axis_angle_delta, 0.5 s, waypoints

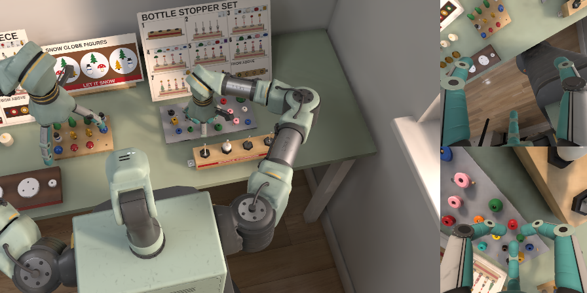R 495 -203 43, 0 0 -100, -35 94 0, 26, tips 0 -21 133, 18 10 132, -18 11 133. L 351 153 376, 0 0 -100, 0 -100 0, 142, tips 0 82 147, 71 -41 147, -71 -41 147. Base. Camera -248 -54 1315, 45 -13 -88, -22 -98 3

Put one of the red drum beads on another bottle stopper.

right position: 0.2 0.0 -2.7; rotation: 0.17 -0.98 -0.12 0.1; gripper: 2.7; thumb: 0.0 0.0 0.0; index: 0.0 0.0 0.0; middle: 0.0 0.0 0.0
left position: 0.0 0.0 0.0
base: 0.0 0.0 0.0
